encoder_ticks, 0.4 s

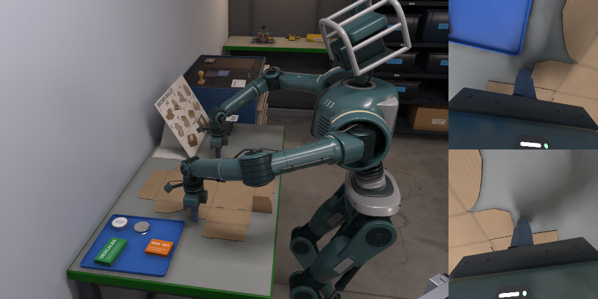R joints 87 32 -111 75 -86 67 -138, 539 -204 18, -1 1 -100, 0 -100 -1, 0. L joints 88 33 -112 74 -85 67 -139, 542 215 19, 0 0 -100, 1 -100 0, 0. Torso joints 386. Base. Camera 251 1232 863, 16 -86 -48, -98 -17 -1
3039,2413,781,2897,1075,2814,479,0,3046,2422,771,2893,1080,2808,468,0,386,0,0,2048

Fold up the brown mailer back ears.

3025,2406,780,2885,1068,2801,477,0,3032,2413,770,2878,1077,2799,464,0,386,0,0,2048
